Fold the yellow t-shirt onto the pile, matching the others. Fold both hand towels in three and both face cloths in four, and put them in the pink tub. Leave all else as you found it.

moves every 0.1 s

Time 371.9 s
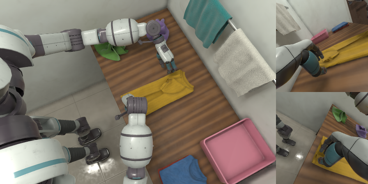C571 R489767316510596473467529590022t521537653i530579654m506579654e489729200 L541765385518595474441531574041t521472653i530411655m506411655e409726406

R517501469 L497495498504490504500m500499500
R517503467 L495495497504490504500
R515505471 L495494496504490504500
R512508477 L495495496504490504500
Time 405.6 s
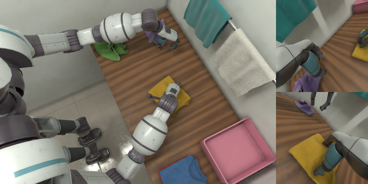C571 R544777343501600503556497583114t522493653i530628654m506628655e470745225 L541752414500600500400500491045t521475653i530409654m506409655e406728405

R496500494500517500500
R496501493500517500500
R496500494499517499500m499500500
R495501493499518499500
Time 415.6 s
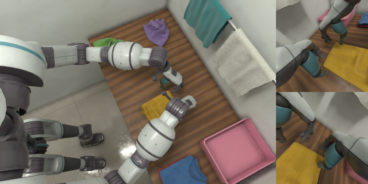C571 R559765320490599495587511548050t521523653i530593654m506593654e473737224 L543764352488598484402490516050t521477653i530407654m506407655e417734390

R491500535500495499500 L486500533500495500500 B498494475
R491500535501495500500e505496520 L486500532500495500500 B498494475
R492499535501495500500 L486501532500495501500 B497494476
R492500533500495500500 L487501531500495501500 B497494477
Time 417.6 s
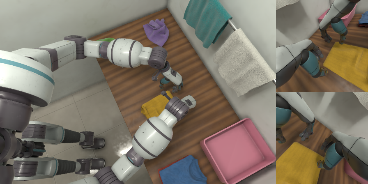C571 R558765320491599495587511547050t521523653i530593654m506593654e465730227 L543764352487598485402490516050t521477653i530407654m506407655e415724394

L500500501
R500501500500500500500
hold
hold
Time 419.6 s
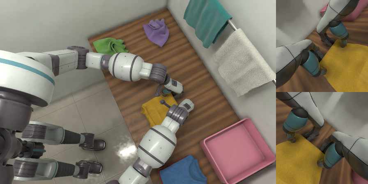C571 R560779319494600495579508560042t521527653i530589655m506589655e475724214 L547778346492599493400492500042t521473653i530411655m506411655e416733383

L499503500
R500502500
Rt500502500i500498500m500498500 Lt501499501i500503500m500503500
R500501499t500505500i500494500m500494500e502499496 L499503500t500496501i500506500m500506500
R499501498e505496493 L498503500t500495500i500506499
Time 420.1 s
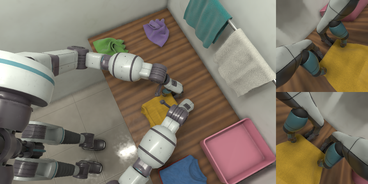C571 R560779319494600495579508560038t521528653i530587655m506587655e475723214 L547778346492599493400492501038t521472654i530413655m506413655e416733383

R499501498t501505500i500494500m500494500e506495491 L498503500t500494500i500506500m500506500
R499502499t501504500i500494500m500494500e505496492 L498503500t500494500i500506500m500506500
R499502499t500504500i500494500m500494500e502498494 L498503500m500506500
R499501499t500504500i500494500m500494500 L498503500t501494500i500506500m500506500
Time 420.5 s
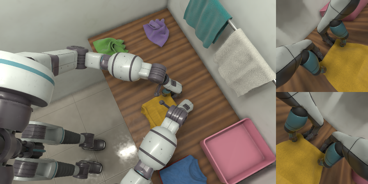C571 R559779319494600495579508560026t521533653i530579655m506579655e477722211 L546778346492599493400492500026t521467654i530420655m506421655e416733384

R499502498t501505500i500494500m500494500 L498503500t501493500i500506500m500506500
R499502498t501505500i500494500m500494500 L497503500t500493499i500507499m500506499
R499502498t501505500i500493500m500494500 Lt500493499i500507499m500506499
R499502499t500506500i500493500m500494500 L498504500t500493499i500507499m500506499
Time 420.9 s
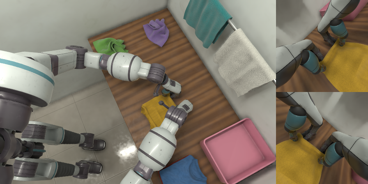C571 R558779318494600495579508560015t521537653i530573655m506572655e477722210 L545778346492599493400492500015t521462654i530427655m506428654e415733384

R499502499t500506499i500493499m500494499 L498503500t500499500i500505500m500505500
R499502499t500506500i500492499m500494499 L498503500i500506500m500505500
R499503498t500502500i500492499m500494500 L498504500i500506500m500505500
R499502498i500492499m500494500 L497504500i500508499m500505500
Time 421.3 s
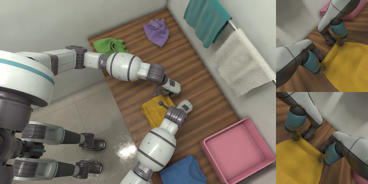C571 R558778318494600495579508560009t521539654i530568656m506567655e477722209 L545778346492599493400492500010t521462654i530430656m506433655e414733384

R498503498i500497499m500493499 Li500509499m500506500
R498503498t501517496i499488496m500495497 L497503500t501493499m500502499
Rt503530491i498482493m501492495 Lt502480494i499514494m500506496
R500503498t504540485i498477489m501489493 L498504501t503468489i498521491m501509494
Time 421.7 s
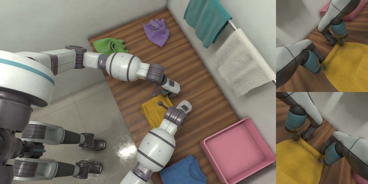C571 R557778317494600495579507560006t521537654i530563655m506564655e476723209 L544778346492599493400492500006t522461654i530434656m506436655e413733384

Ri499477489 Lt503466487i498523489m501511494
R501503498500500500500
hold
hold
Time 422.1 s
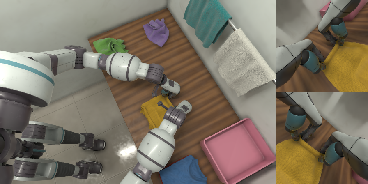C571 R557778317494600495579508560004t521540654i530564655m505564655e476723208 L543778346492599493400492500002t523458653i531436655m506436654e413733384

hold
Li496522490
hold
Lt502467487m501511495
hold
Lm501512494
Li497523490
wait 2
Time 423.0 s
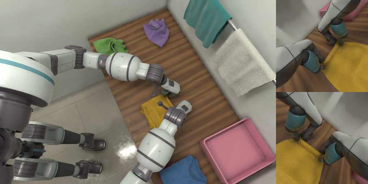C571 R557778317494600495579508560004t521540654i530564655m505564655e476723208 L544778346492599493400492500001t522458653i528436655m505437655e413733384

Lt503466487i500524489m501512494
Li500524489
R499497498 L497497500500500500500
R495487496501501499500 L494487498499500499500t504465486
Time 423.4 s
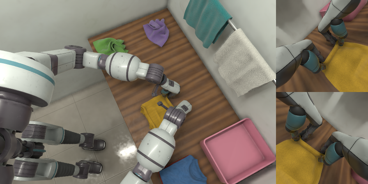C571 R556777317494600495579508560004t521540654i530564655m505564655e476723208 L543777345492599493400492500001t522458654i530437655m504438654e413733384

R492479494 L491479496499501498500m503512494
R490475493501501498500 L490475495499501498500
R489474494 L490475495499501499500
R489476494500501499500 L489476495499501499500
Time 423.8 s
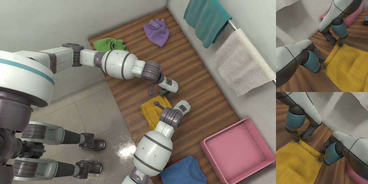C571 R552767315496600497581505559004t521540654i530564655m505564655e475724203 L539766343495599491400495502001t523458654i531437655m506437655e410731387

R489476493500502499500e501498488 L489475494498502499500
R487476492500502499500 L488475493498502499500
R487474491500501498500 L487474493
R486474490500501499500 L486474492499501499500
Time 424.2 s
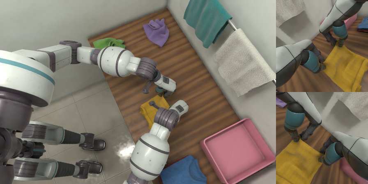C571 R547756312499600498582502557004t521540654i530564655m505564655e475723198 L534756340497599489400497503001t523458654i531437655m506437655e407729389

R487473490499501499500 L487473492498502499500
R488474490499502499500 L488473492498502499500
R491473490499502498500 L490473492498501499500
R493473490500502498500 L491474492498501499500
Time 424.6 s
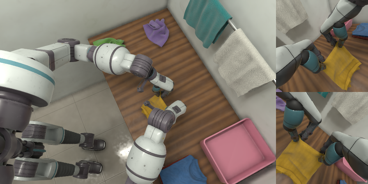C571 R542745308502600497583500555004t520540654i530564655m505565655e475723194 L529744336499599487400500505001t523458654i531437655m506437655e406727392

R496471489499502499500 L495472491498502500500
R499470487498502499500e511489493 L498470490498502501500
R503468483498502499500e513486491 L502468487498502501500
R506467479498502499500 L505467482498503500500
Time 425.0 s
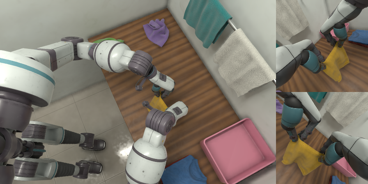C571 R542732302504600496585499553004t520540654i530564655m505565655e478719191 L529731331499599484400500508001t523458654i531436655m506437655e411726393

R508470476498502499500 L507469479498503500500
R509475475497502499500 L508474477497503501500
R507485480498502500500 L507483483
R505493490 L504492492
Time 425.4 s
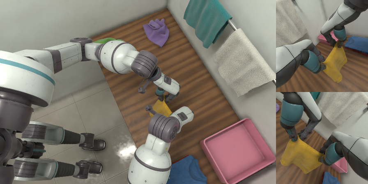C571 R545724294504600494586499551004t520540654i530564655m505565655e481715186 L532722322498598482401500511001t523458654i531436655m506437655e423725392

hold
hold
hold
hold
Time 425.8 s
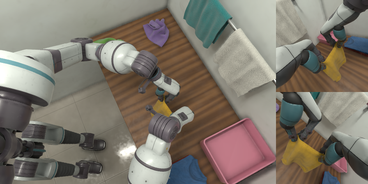C571 R545723294504600493586500551004t520540654i530564655m505565655e481715186 L531722322498598481401500511001t523458654i531436655m506437655e424725391

hold
hold
hold
hold
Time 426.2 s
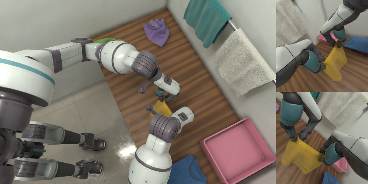C571 R545723294504600493586500551004t520540654i530564655m505565655e481715186 L531722322498598481401500511001t523458654i531436655m506437655e424726391

hold
hold
hold
hold
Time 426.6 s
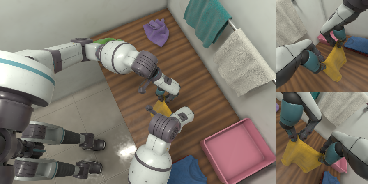C571 R545724294504600493586500551004t520540654i530564655m505565655e481715186 L531722322498598481401500511001t523458654i531436655m506437655e424726391

hold
hold
hold
hold
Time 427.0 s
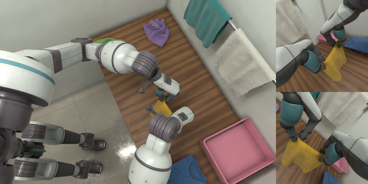C571 R545723294504600493586500551004t520540654i530564655m505565655e481715186 L531722322498598481401500511001t523458654i531436655m506437655e424726391

hold
hold
hold
hold
hold
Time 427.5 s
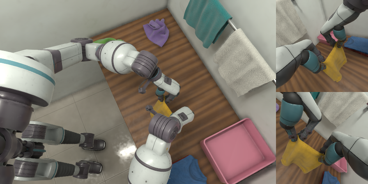C571 R545724294504600493586500551004t520540654i530564655m505565655e481715186 L531722322498598481401500511001t523458654i531436655m506437655e424726391

R501499499e497504504
Re488515514
Re481525524
Re477528528
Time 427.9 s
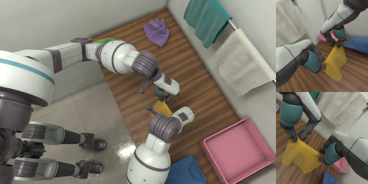C571 R545723294504600494586500551004t520540654i530564655m505565655e477720191 L531722322498598481401500511001t523458654i531436655m506437655e424725391

Re477526531
R501499500e477523532
Re477521533
Re477519534
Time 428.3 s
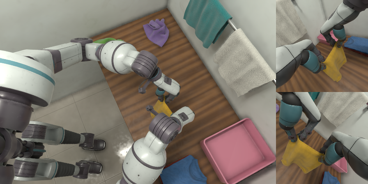C571 R545723294504600494586500551004t520540654i530564655m505565655e467731205 L531722322498598481401500511001t523458654i531436655m506437655e424725391

Re476517535
Re481512529
hold
hold
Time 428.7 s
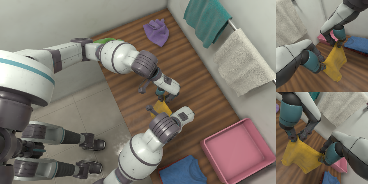C571 R545723294504600494586500551004t520540654i530564655m505565655e459736216 L531722322498598481401500511001t523458654i531436655m506437655e424725391

R501500499499500499500
hold
hold
hold
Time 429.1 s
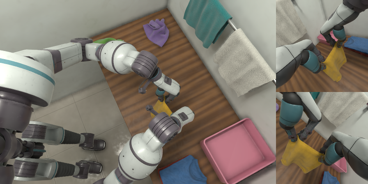C571 R545723293504600493586500551004t520540654i530564655m505565655e459736216 L531722322498598481401500511001t523458654i531436655m506437655e424725391

hold
hold
hold
R506498490e508496486 L507499492500501500500
R512497481499501500500e516490471 L513497483
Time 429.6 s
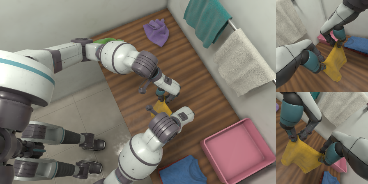C571 R545723293504600493586500551004t520540654i530564655m505565655e460735214 L532722322498598481401500511001t523458654i531436655m506437655e425726391

R517497475499502500500e520486463 L516496477500501500500
R518498474e519484461 L517496476501501500500
R517498475500501500500e519482457 L516497476501502500500
R517496475500501499500e521477453 L516496476
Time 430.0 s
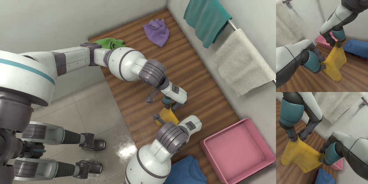C571 R552722282505600491587500549004t520540654i530564655m505565655e469729199 L539720311497598482401499513001t523458654i531436655m506437655e437727384

R517497473500502499500e521473451 L517497475500501499500
R518498471500502500500e518473453 L518497473500501499500
R520498470500502500500e511479464 L519497472500502499500
R520498469 L519497471500502500500
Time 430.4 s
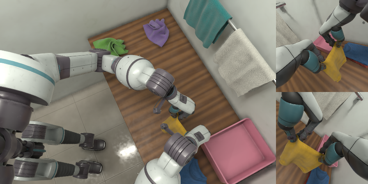C571 R559721273505599490588500547004t520540654i530564655m505565655e476719181 L545719301498598482401500514001t523458654i531436655m506437655e448728376

R520498470500502500500 L520498471
R520498469 L520498471500502500500
R521499469499502499500 L520499471
R521500468 L520499470500502499500
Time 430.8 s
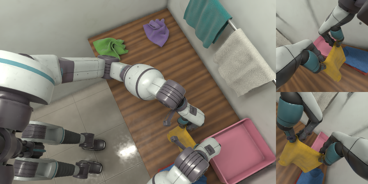C571 R568720259505599489590500545004t520540654i530564655m505565655e476716175 L554718288496598483401499517001t523458654i531436655m506437655e459728366

R520500469499502499500 L519500470
R519500471 L518499473500501499500
R512500481 L512499483
L504499494500501499500
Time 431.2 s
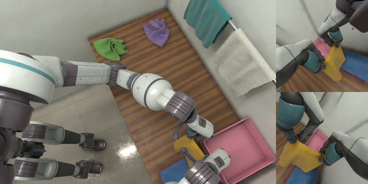C571 R575721249505599489590500543004t520540654i530564655m505565655e476714170 L562719278497598483402500518001t523458654i531436655m506437655e467728357

hold
hold
R501501498
hold
